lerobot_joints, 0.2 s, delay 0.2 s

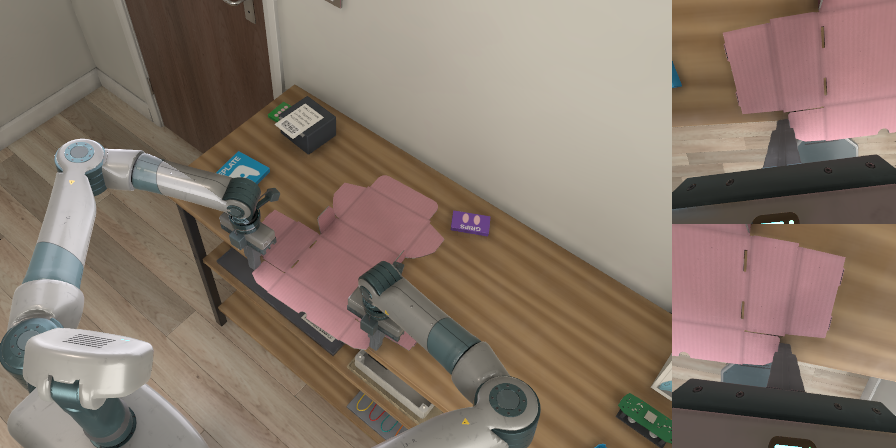R joints 91 34 -100 110 -92 81 -104, 561 -141 12, 0 0 -100, -1 -100 0, 0. L joints 90 44 -98 111 87 -83 67, 564 219 12, 0 0 -100, 0 -100 0, 0. Torso joints 607. Base. Camera -5 -458 1362, 47 35 -81, 59 -81 -1
{"right_j1.pos": 91.4, "right_j2.pos": 34.4, "right_j3.pos": -99.8, "right_j4.pos": 109.8, "right_j5.pos": -92.2, "right_j6.pos": 81.2, "right_j7.pos": -104.1, "right_grip.pos": 0, "left_j1.pos": 89.8, "left_j2.pos": 43.9, "left_j3.pos": -97.6, "left_j4.pos": 111.3, "left_j5.pos": 86.6, "left_j6.pos": -82.8, "left_j7.pos": 67.4, "left_grip.pos": 0, "t1.pos": 606.9, "forward.pos": 0.0, "left.pos": 0.0, "turn_left.pos": 0.0}

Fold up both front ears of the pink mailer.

{"right_j1.pos": 93.8, "right_j2.pos": 33.4, "right_j3.pos": -98.0, "right_j4.pos": 109.9, "right_j5.pos": -89.3, "right_j6.pos": 83.3, "right_j7.pos": -103.4, "right_grip.pos": 0, "left_j1.pos": 92.1, "left_j2.pos": 43.0, "left_j3.pos": -95.9, "left_j4.pos": 111.7, "left_j5.pos": 89.5, "left_j6.pos": -85.0, "left_j7.pos": 68.2, "left_grip.pos": 0, "t1.pos": 606.7, "forward.pos": 0.0, "left.pos": -0.1, "turn_left.pos": 0.0}
